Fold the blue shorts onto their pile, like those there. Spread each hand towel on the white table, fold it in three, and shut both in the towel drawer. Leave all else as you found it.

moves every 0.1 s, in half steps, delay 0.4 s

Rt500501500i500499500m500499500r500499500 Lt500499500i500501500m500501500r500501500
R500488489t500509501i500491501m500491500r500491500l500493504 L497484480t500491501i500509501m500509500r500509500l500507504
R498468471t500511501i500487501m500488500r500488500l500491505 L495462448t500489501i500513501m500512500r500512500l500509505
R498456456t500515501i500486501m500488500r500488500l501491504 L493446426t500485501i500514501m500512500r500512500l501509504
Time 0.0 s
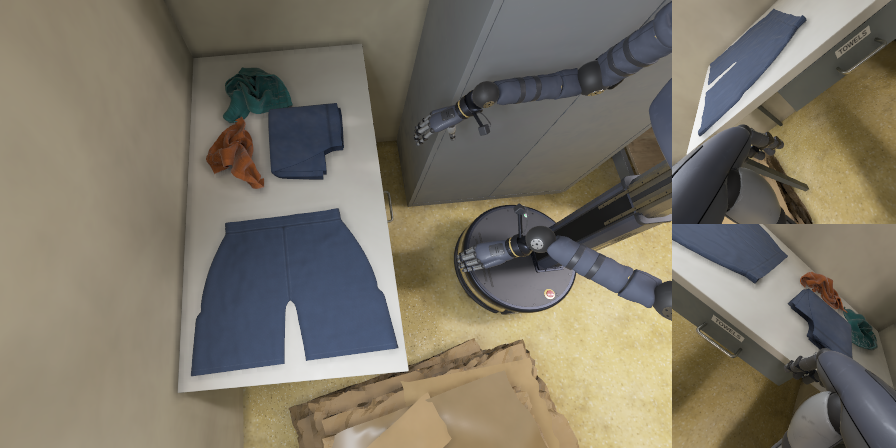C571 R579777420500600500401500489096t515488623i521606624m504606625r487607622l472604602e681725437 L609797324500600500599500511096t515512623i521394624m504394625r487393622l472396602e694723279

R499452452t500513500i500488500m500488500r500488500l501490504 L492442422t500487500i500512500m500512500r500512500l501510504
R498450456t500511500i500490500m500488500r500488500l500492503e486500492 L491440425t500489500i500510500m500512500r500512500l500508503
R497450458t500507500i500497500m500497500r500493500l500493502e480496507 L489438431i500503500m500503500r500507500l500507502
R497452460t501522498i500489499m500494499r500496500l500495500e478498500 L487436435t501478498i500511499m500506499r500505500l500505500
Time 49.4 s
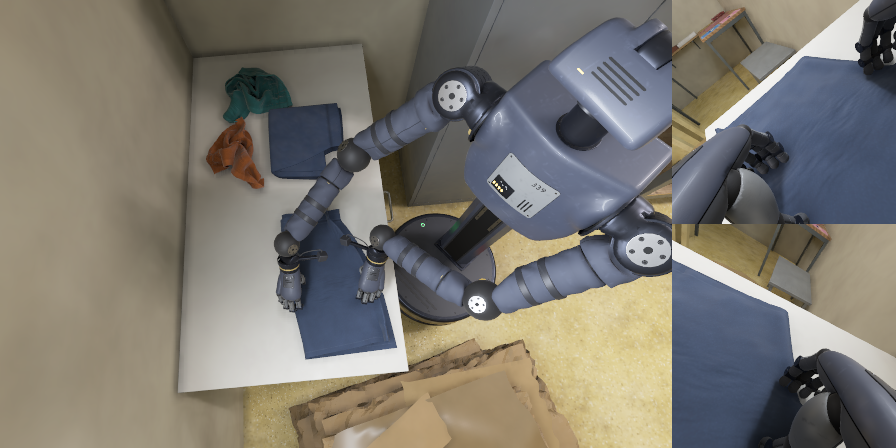C571 R468802295511599497487499401059t515509624i521583626m504583625r488583622l472585609e509730379 L516802302487599501513501599059t516491624i521418625m504416625r488417621l472417609e585728280

Rt499505500i500495500r500495500l500496500 Lt500495500i500505500m500505500r500505500l500505500
Rt499505500i500494500m500495500r500495500l500496500 Lt500495500i500505500m500505500r500505500l500505500
Rt499505500i500494500r500495500l500495500 Lt500495500i500505500r500505500l500505500
Rt500506500i500494500m499495500r500495500l500495500 Lt500495500i500505500m500504500r500505500l500505500
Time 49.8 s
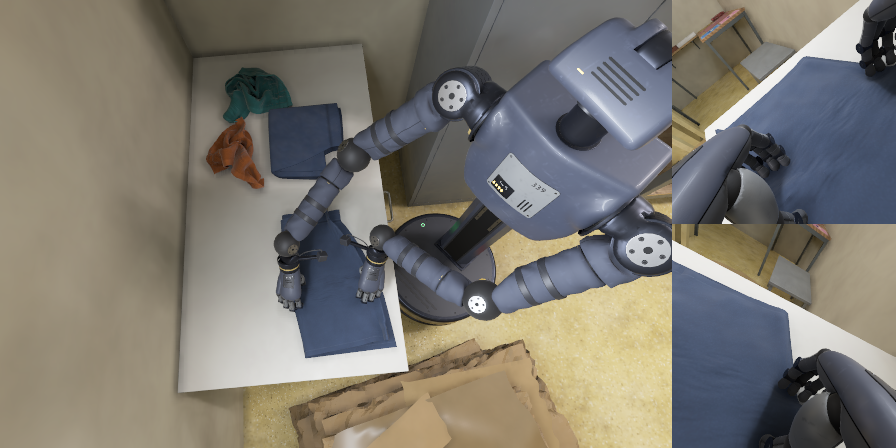C571 R468802295511599497487499401052t516511624i521579626m504578625r488577622l472580609e509730379 L516802302487599501513501599051t515487624i521423625m504419625r488422621l472423609e585728280

Rt500506500i500494500m499495500r500495500l500495500 Lt500495500i500505500m500505500r500505500l500505500
Rt500506500i500493500r500495500l500495500 Lt500495500i500505500r500505500l500505500
Rt500507499i500493499m500495500r500495500l501495500 Lt499494500i500505500m500504500r500505500l500505500
Ri500493499m500495500r500495500l501495500 L500506500501498498500t499494500i500505500m500504500r500505500l500505500
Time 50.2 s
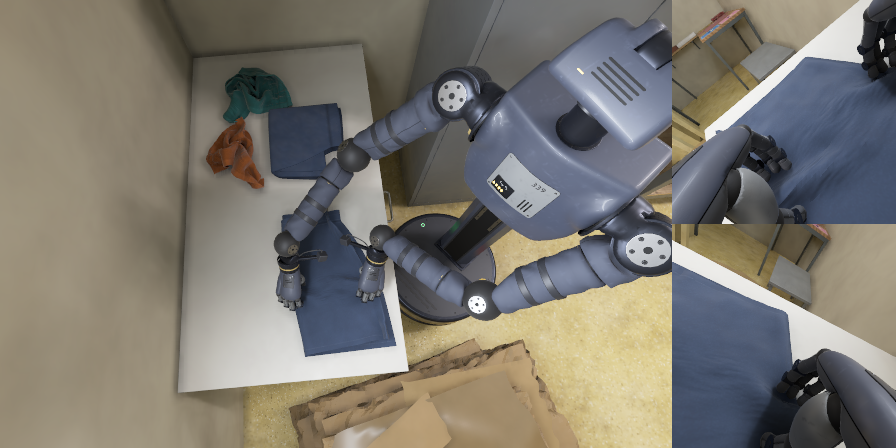C571 R468802295511599497487499401045t515513625i521572626m505574625r488571622l472575609e509730379 L516802302487599501514501599043t515484624i521429625m504423625r488428621l472429609e585728280

Rt500507500i500494500m500495500r500495500l500494500 Lt500494500i500506500m500504501r500505500l500505500
Rt499506500m500495500r500495500l500495500 Lt500493500i500506500m500504501r500505500l501505500
Rt499506500i500495500m500495500r500495500l500495500 Lt500493499i500506499m500505500r500505500l501505500
Rt499508500i500494500m500495500r500494500l500494500 L502506501t500492500i500507500m500505500r500505500l500505500
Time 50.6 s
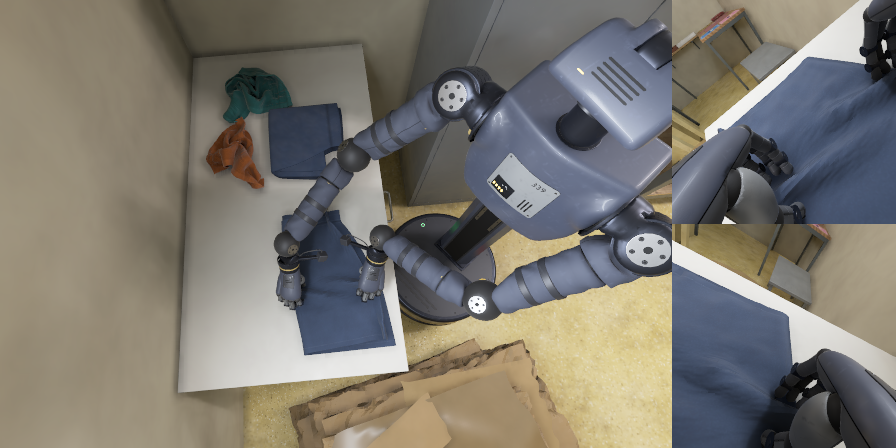C571 R468802295511599498487499401036t515516625i521565626m504570625r488565622l472568609e509730379 L516802302487599501514501599035t515480625i521435626m504427625r488434622l472435609e585728280

Rt500508500i500494500m500495500r500494500l500494500 Lt500493500i500507500m500505500r500505500l500505500
Rt500508500i500493500m500495500r500494500l500494500 Lt499494500i500506500m500505500r500505500l500505500
Rt500510499i500493499m500495500r500494499l500494500 Lt499492499i500509498m500505500r500506500l500505500
Rt500505499i500492498m500495500r500494499l500494500 Lt499491499i500509498m500505500r500506500l500505500
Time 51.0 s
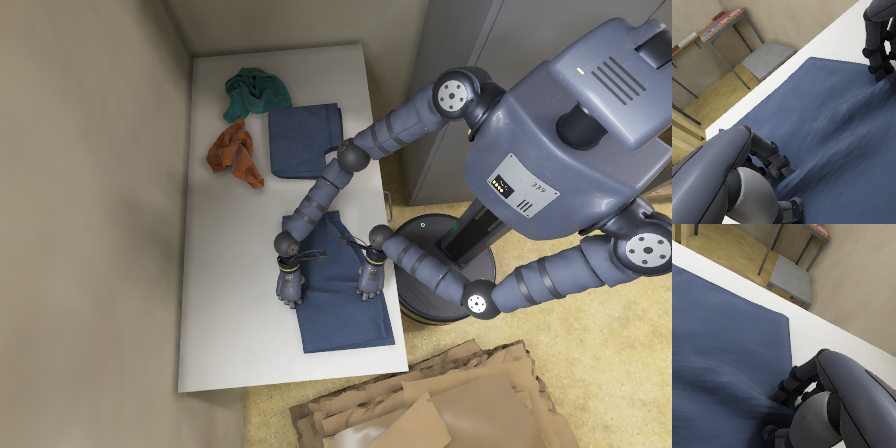C571 R468802295511599497487499401027t515520625i521559626m504564625r488559622l472562609e509730379 L516802302488599501513501599025t515475625i521440626m504430625r488440622l473441609e584728280

Rm500495500r500494499l500494500 Lt500491499m500505500r500506500
Rm500495500 Lt500496499i500502499m500505500r500506499
Rm500495500 Lm500505500
Rm500494500 Lm500506500
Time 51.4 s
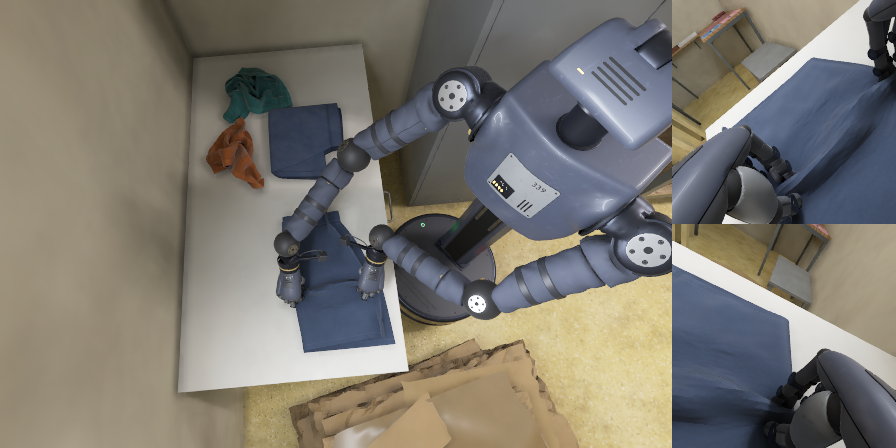C571 R468802295511599498487499401016t515525625i521553626m504559625r487553622l472555610e509730379 L516802302488599501513501599015t515471625i521445626m504436625r488445622l472448609e584728280

Rm500494499 Lm500506500
Rm500494499 Lm500506499
Rt500515497i499496498m501497498 Lt499492498i500503499m500502499
Rt502532490i498488494m501494496 Lt501476493i499511496m500505497
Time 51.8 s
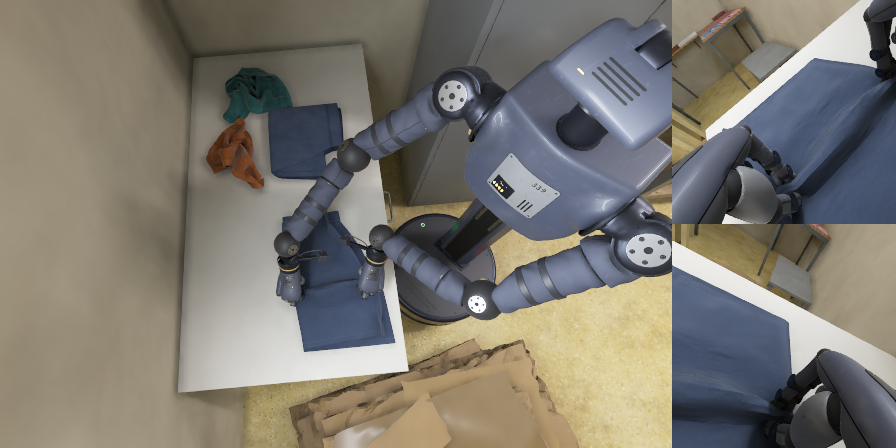C571 R468802295511599498487499401012t515524625i521549625m504554626r487548622l472549610e509730379 L516802302488599501513501599011t516471626i521449626m504441626r487451622l472451609e584728280

Rt505546480i498480490m501490494 Lt504461483i497519491m500509495
Rt506546477i499479489m501489494 Lt506452474i496525486m500512493
Ri501478488m501489494 Lt505454474
Rt506544477i498476487m502487494 Lt505455475
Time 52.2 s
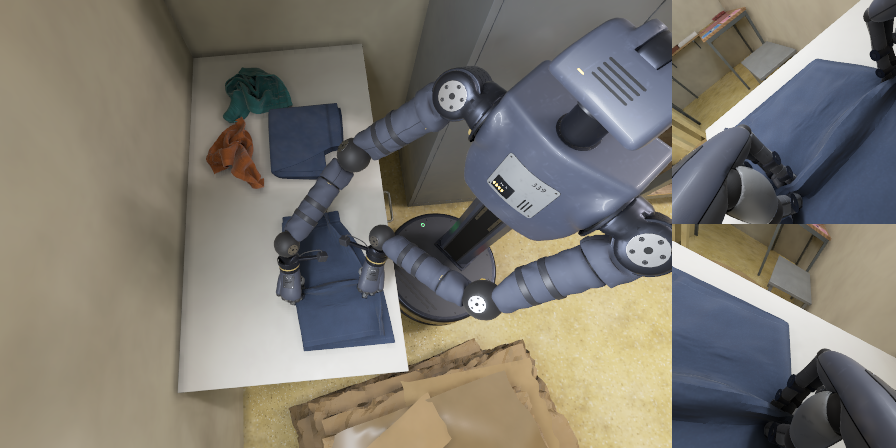C571 R468802294511599497487499401009t515524625i521548625m504550626r487547621l472549610e509730379 L516802302488599501513501599009t516472626i521450625m504444626r487452621l472451609e584728280

Li496527485m501508497
Rt506544476
Rt506546476m502486493 Lt505455475i496528485
Lm502508496
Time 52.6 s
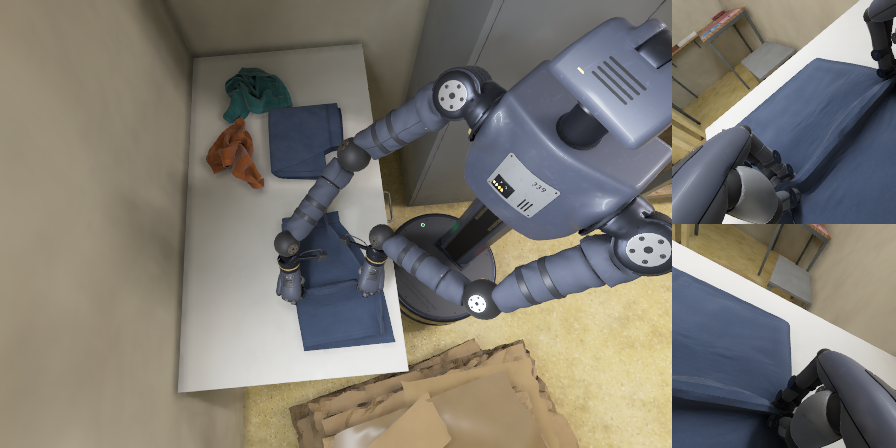C571 R468802295511599498487499401002t515532624i521548625m506550625r487547622l472549610e509730379 L516802302488599501513500599002t516466624i522449626m503450623r487452622l472451609e584728280

Le507508503
Rt506546475 Lm502509496
hold
hold
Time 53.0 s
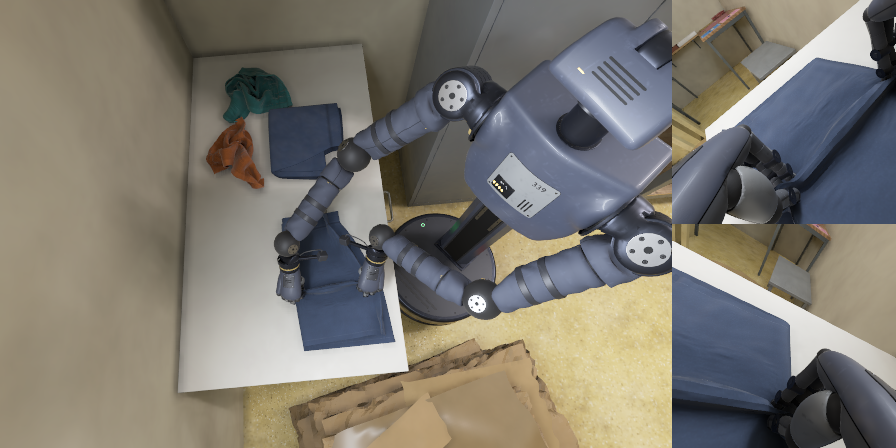C571 R468802295511599497487499401001t515532624i521547625m503548625r487547621l472549610e509730379 L516802302488599501513500599001t516465625i522448626m503450623r487452622l472451609e584728280

hold
hold
hold
hold
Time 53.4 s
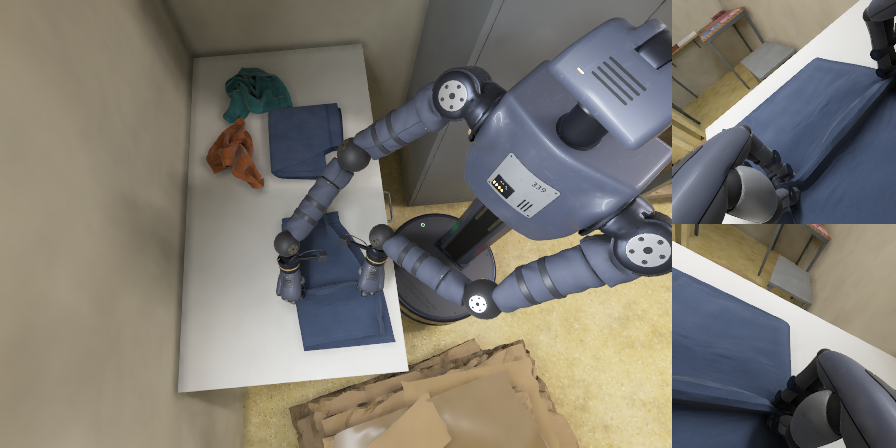C571 R468801295511599497487499401001t515532625i521548625m503548626r487547621l472549610e509730379 L516801302488599501513500599001t517465625i522448626m506449624r487452622l472451609e585728280

L501506498
hold
R500506500
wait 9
R498502499 L503502499
R498492499e499482497 L503490499e504488501
R498474499e500464496 L501474498e503470503
R498456499t506546475e499454497 L500458500e502456501
R502444501500500500500e499454504 L502446501e500454496
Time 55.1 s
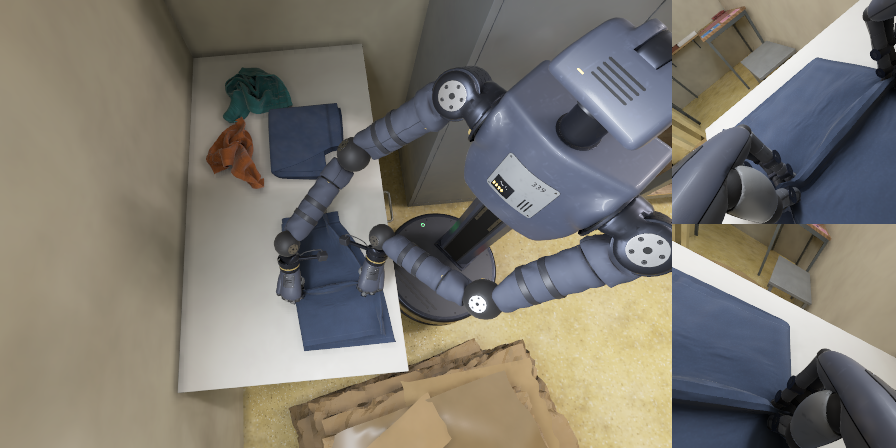C571 R468801295511599498487499401001t515532625i521548625m503548626r487547621l472549610e509730379 L516801302488599501513500599001t517465625i522448626m506449624r487452622l472451609e585728280

R502446501e499454504 L502448501e500456494
R500454500e499456502 L502454501e501458496
R498458499e499458497 L502458501e501458498
R498460499e501458498 L501460498e500458500
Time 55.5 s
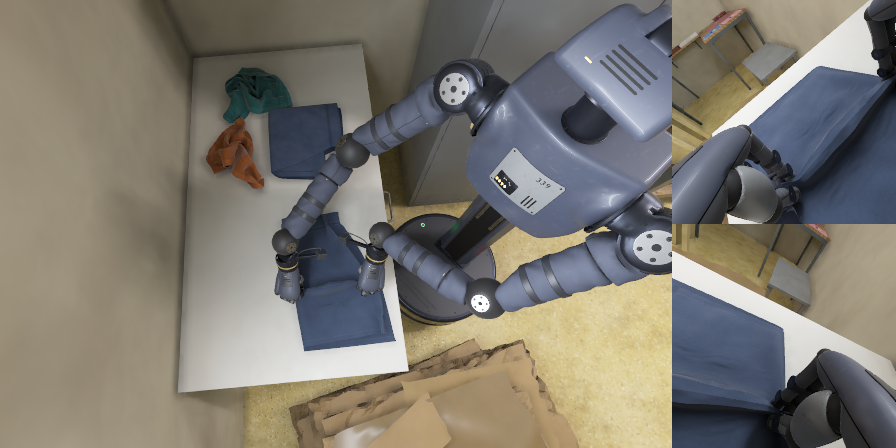C571 R468795295512599498487499401001t515532625i521548625m503548626r487547621l472549610e509724379 L516795302488599501513500599001t517465625i522448626m506449624r487453621l472451609e585723280

R501460498e501458498 L501462498e500458500
R503462499e501460496 L502464501e501460503
R500470500e503462493 L501472503e502462507
L502486501
